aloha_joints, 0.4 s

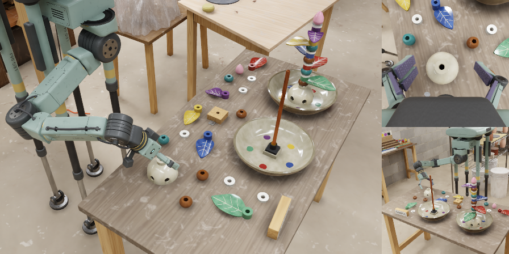R joints 96 72 -79 114 107 -88 -56, 606 -159 87, 16 56 -81, 96 -27 1, 120. Torso joints 597. Base. Camera 1155 -851 998, -40 63 -67, 84 55 0
[1.684, 1.254, -1.380, 1.992, 1.875, -1.530, -0.986, 1.00, 0.597, 0.000, 0.000, 0.000]

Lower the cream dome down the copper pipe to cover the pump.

[1.730, 1.231, -1.403, 1.978, 1.861, -1.558, -1.052, 1.00, 0.597, 0.000, 0.000, 0.000]
